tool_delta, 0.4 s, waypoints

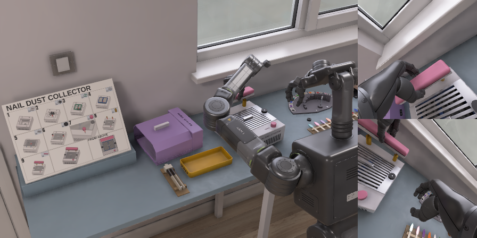R 492 950 1491, 0 100 0, -43 0 90, 32, tips 15 23 124, 24 71 125, 6 70 125, -10 40 66, -22 39 60. L 237 938 1531, 0 100 -1, 52 -1 -85, 36, tips 16 -21 124, 23 -72 125, 6 -72 125, -9 -40 59, -21 -38 54. Base. Camera 1099, -1 57 82, 100 2 0

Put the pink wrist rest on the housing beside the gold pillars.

R501500499500500500501t500501500m500500500r500500500l500500500 L502500505500500500486t502469490i499515496m500516495r500500499l501500500 B500500500
